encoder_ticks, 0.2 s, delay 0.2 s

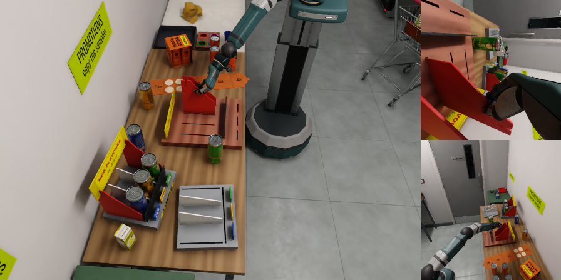R joints 35 74 52 -4 -64, 727 -489 1098, 13 -75 -65, 98 20 -3, 1, tips 15 38 124, 24 54 126, 6 54 125. Torso joints 890. Base. Camera 1803 -185 2110, -61 -14 -78, -21 98 -1
2442,2893,2642,2001,1314,1,15,38,124,24,54,126,6,54,125,890,0,0,2048

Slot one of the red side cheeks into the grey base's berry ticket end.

2449,2794,2679,2075,1326,0,15,45,122,23,49,124,6,52,124,890,0,0,2048
